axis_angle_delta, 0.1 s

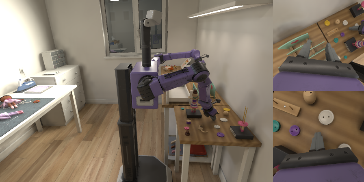R 547 43 798, 47 30 -83, 53 -85 0, 0. L 558 424 1045, 45 -36 -82, -63 -78 0, 50. Base. Camera 134 -1096 1482, -14 92 -37, 99 13 -5

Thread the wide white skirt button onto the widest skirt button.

right position: 0.2 0.0 0.1; rotation: 0.89 -0.45 0.01 0.2
left position: 0.0 0.0 0.0
base: 0.0 0.0 0.0
